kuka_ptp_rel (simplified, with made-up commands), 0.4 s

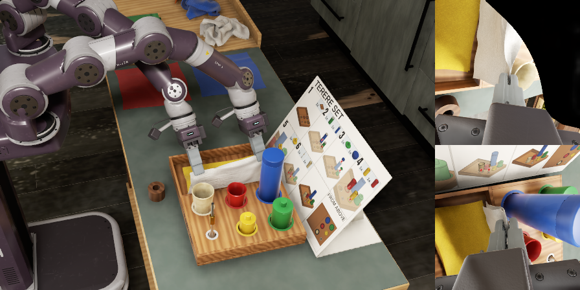R joints -2 69 -2 65 -41 44 27, 637 -272 137, 19 -45 -87, 2 -88 47, 7. L joints -44 47 45 40 48 24 7, 457 -282 134, 15 -57 -81, 2 -82 57, 2. Torso joints 720. Base. Camera 226 -1248 1158, 21 70 -68, 96 -26 2

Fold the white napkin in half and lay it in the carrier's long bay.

R: PTP_REL {A1 0.64, A2 0.70, A3 0.15, A4 -0.52, A5 -0.32, A6 -0.56, A7 -0.18}
R: GRIP(4.4)
L: PTP_REL {A1 -0.39, A2 2.00, A3 -1.31, A4 -0.90, A5 -0.50, A6 -0.07, A7 0.84}
L: GRIP(0.0)
